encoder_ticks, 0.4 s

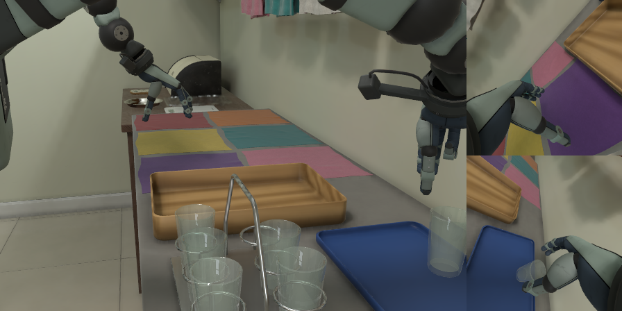R joints 128 32 8 69 -10 -41 -59, 623 -319 149, 0 0 -100, 74 67 0, 66, tips 13 0 104, 20 79 105, 5 79 106, -8 34 55. L joints 160 2 -10 138 -8 14 -9, 433 237 138, 0 0 -100, -100 0 0, 81, tips 13 10 103, 18 -89 104, 3 -89 105, -11 -90 102. Torso joints 674. Base. Camera 175 -711 342, 39 87 -29, 91 -40 0
3510,2408,2142,2827,1934,1583,1377,66,13,0,104,20,79,105,5,79,106,-8,34,55,3873,2068,1932,3616,1959,2208,1946,81,13,10,103,18,-89,104,3,-89,105,-11,-90,102,674,0,0,2048

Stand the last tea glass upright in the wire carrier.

3457,2377,2174,2755,2003,1646,1490,66,13,0,104,20,79,105,5,79,106,-8,34,55,3874,2068,1932,3616,1959,2207,1946,81,13,10,103,18,-89,104,3,-89,105,-11,-90,102,674,0,0,2048
